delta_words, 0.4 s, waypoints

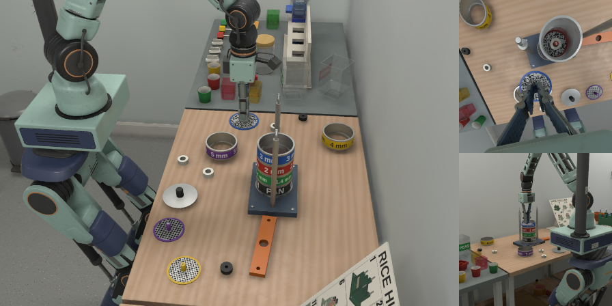R 23 730 1058, 1 100 1, -12 1 -99, 11. Base. Camera 934, -1 64 77, 100 2 0

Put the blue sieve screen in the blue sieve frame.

R right 58 up 15 near 74 cw 5 close 11 B500501500
